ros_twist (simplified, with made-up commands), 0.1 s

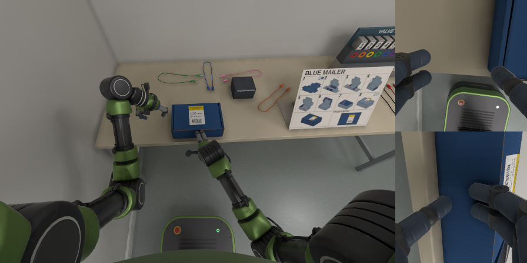R 519 -8 848, 86 20 -47, 46 11 88, 18, tips 0 -18 145, 12 17 147, -12 17 147. L 562 192 972, 27 4 -96, 5 -100 -3, 60, tips 0 39 146, 12 -38 147, -12 -38 147. Base. Head 0 58. Camera 101 2 1576, 53 0 -85, 0 -100 0

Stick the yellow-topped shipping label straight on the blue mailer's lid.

right_twist: {linear: {x: 0.000, y: 0.000, z: 0.000}, angular: {x: 0.00, y: 0.00, z: 0.00}}
right_gripper: {position: 0.018}
right_thumb: {thumb_x: 0.000, thumb_y: 0.000, thumb_z: 0.000}
right_index: {index_x: 0.000, index_y: 0.000, index_z: 0.000}
right_middle: {middle_x: 0.000, middle_y: 0.000, middle_z: 0.000}
left_twist: {linear: {x: 0.000, y: 0.000, z: 0.000}, angular: {x: 0.00, y: 0.00, z: 0.00}}
left_gripper: {position: 0.060}
left_thumb: {thumb_x: 0.000, thumb_y: 0.000, thumb_z: 0.000}
left_index: {index_x: 0.000, index_y: 0.000, index_z: 0.000}
left_middle: {middle_x: 0.000, middle_y: 0.000, middle_z: 0.000}
cmd_vel: {linear: {x: 0.000, y: 0.000}, angular: {z: 0.00}}
head: {pan: 0.00, tilt: 0.00}
